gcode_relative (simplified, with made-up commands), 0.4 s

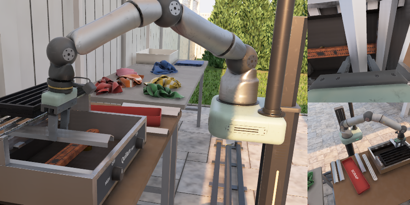R 535 497 126, 9 0 -100, 1 100 0, 50. Camera 111 1259 441, 20 -95 -26, -98 -21 3

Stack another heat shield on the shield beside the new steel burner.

G91 G1 X-37.7 Y-70.4 Z-0.2 A0.0 B0.0 C0.0 S39.4
